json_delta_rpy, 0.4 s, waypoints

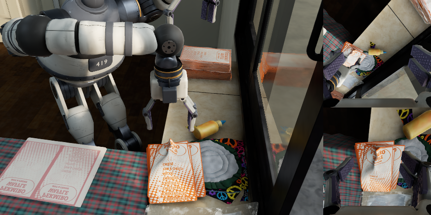R 494 -23 95, 3 4 -100, 59 81 5, 93. L 388 119 286, 0 0 -100, 0 100 0, 120. Camera 969 -414 615, -63 48 -61, 60 80 1

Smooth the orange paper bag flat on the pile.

{"right": {"position": {"x": 3.2, "y": -2.5, "z": -38.0}, "rotation": {"roll": 0.0, "pitch": 0.0, "yaw": -0.2}, "grip": 0.34}, "left": {"position": {"x": -0.1, "y": 0.0, "z": -0.2}}}
